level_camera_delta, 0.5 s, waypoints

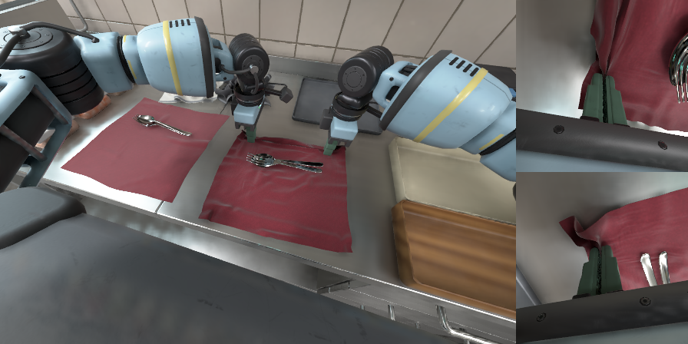R 191 379 347, -1 100 1, -23 1 -97, 2. L -18 379 395, 1 100 0, -24 0 -97, 2. Base. Head 17 54. Camera 392, 0 81 58, 100 0 0

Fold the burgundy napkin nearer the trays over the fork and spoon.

R500495500503501500498 L500495500501500500498 B500500500 E499500
